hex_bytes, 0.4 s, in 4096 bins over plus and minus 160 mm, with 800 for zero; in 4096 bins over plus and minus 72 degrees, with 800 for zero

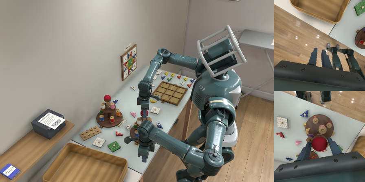R 39 1046 1126, 0 100 0, 4 0 -100, 57. L 33 994 741, 0 100 0, 23 0 97, 15. Base. Camera 1241, 0 61 79, 100 1 0

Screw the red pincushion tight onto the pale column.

8017FC7FF7FF8007F689D800800800800800800DC1800800800
